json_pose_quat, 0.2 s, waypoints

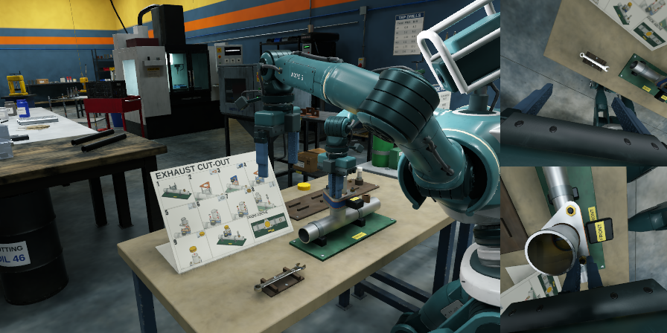R 368 28 153, -1 0 -100, -97 24 1, 13. L 352 371 335, 0 0 -100, 0 -100 0, 110. Base. Camera -58 1002 554, 59 -76 -28, -80 -60 -4
{"right": {"position": [0.368, 0.028, 0.153], "rotation": [0.002, 0.617, -0.787, -0.004], "gripper": 0.013}, "left": {"position": [0.352, 0.371, 0.335], "rotation": [0.000, -1.000, -0.001, 0.000], "gripper": 0.110}, "base": [0.000, 0.000, 0.000]}

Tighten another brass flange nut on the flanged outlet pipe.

{"right": {"position": [0.369, 0.027, 0.153], "rotation": [0.001, 0.505, -0.863, -0.004], "gripper": 0.011}, "left": {"position": [0.352, 0.370, 0.335]}}
